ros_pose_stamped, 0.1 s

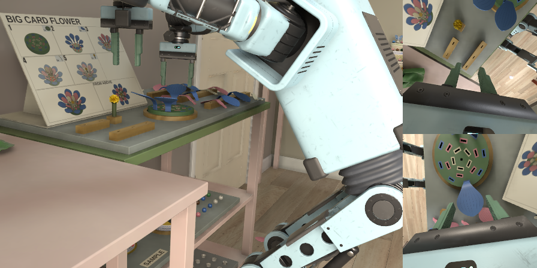R 475 -42 901, -6 13 -99, 92 39 0, 71. L 414 290 991, 0 0 -100, -93 -38 1, 40. Base. Camera -219 1121 1085, 44 -86 -25, -88 -47 5
right_pose: {position: {x: 0.4751, y: -0.0421, z: 0.9007}, orientation: {x: -0.549, y: -0.832, z: -0.039, w: 0.060}}
right_gripper: {position: 0.0712}
left_pose: {position: {x: 0.4145, y: 0.2901, z: 0.9906}, orientation: {x: 0.831, y: -0.557, z: -0.001, w: 0.003}}
left_gripper: {position: 0.0403}
base: {forward: 0.0000, left: 0.0000, turn_left: 0.000}

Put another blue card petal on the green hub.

right_pose: {position: {x: 0.4741, y: -0.0476, z: 0.9219}, orientation: {x: -0.524, y: -0.850, z: -0.042, w: 0.042}}
left_pose: {position: {x: 0.4143, y: 0.2902, z: 0.9913}, orientation: {x: 0.831, y: -0.557, z: 0.000, w: 0.003}}
base: {forward: -0.0002, left: 0.0002, turn_left: 0.000}
